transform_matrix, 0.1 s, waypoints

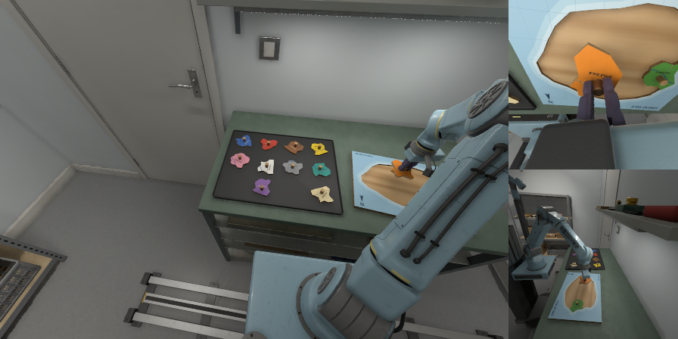R 508 -291 92, 0 1 -100, 16 -99 -1, 13. Base. Camera 14 194 637, 61 8 -79, 13 -99 0
matrix: 0.987 0.163 -0.002 0.508 0.163 -0.987 0.010 -0.291 0.000 -0.010 -1.000 0.092; gripper: 0.013
base: 0.000 0.000 0.000

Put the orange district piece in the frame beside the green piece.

matrix: 0.980 0.197 -0.001 0.512 0.197 -0.980 0.005 -0.321 0.000 -0.005 -1.000 0.091; gripper: 0.000
base: 0.000 0.001 0.000
